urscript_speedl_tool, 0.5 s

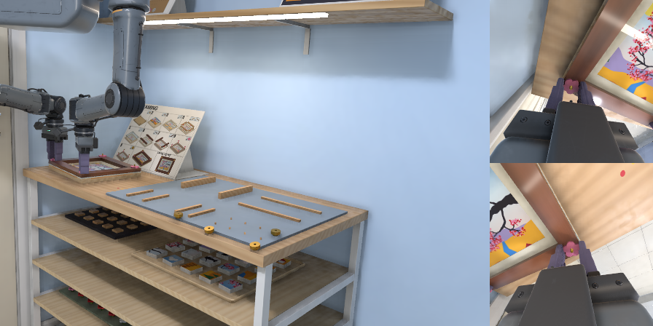R -555 352 1580, -1 100 0, 44 0 -90, 30. L -738 351 1770, -1 100 -1, 88 0 -47, 30. Base. Camera 402, 1 18 98, 100 -6 0

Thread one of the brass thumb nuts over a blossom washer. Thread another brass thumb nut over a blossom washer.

speedl(in_tool([0.000, 0.000, -0.007, 0.00, 0.00, 0.00]), a=5) # right
rq_move(145) # right
speedl(in_tool([0.000, 0.000, -0.005, 0.00, 0.00, 0.00]), a=5) # left
rq_move(144) # left
set_base([0.000, 0.000, 0.000])
